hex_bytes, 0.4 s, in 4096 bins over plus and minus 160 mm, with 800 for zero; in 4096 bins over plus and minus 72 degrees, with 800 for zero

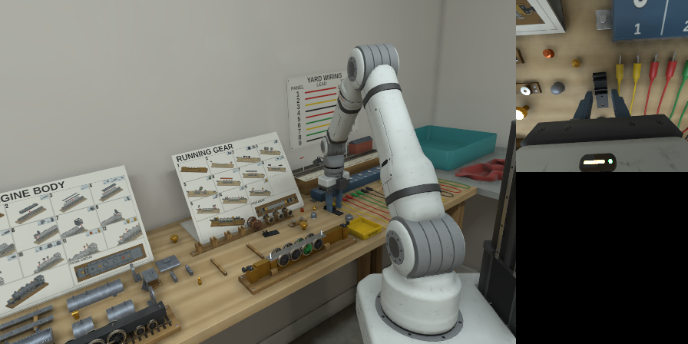R 226 522 1071, 0 100 0, 82 0 57, 34. Base. Camera 1403, -3 33 94, 100 9 0

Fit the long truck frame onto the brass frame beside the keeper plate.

80180187E800800800AFE800800800
